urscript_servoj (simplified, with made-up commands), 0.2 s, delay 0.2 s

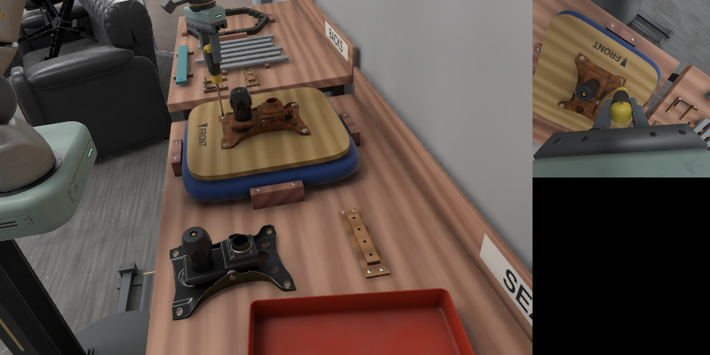R joints -23 29 18 100 -11 53 11, 452 311 255, 0 -1 -100, -58 82 0, 31. Torso joints 559. Base. Camera 492 -770 624, 4 81 -58, 99 -13 -11
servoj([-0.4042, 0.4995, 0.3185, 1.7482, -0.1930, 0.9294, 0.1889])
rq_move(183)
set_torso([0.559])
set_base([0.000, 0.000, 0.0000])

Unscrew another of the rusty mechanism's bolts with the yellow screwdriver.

servoj([-0.2554, 0.5293, 0.5193, 1.7549, -0.3174, 0.9436, -0.6061])
rq_move(205)
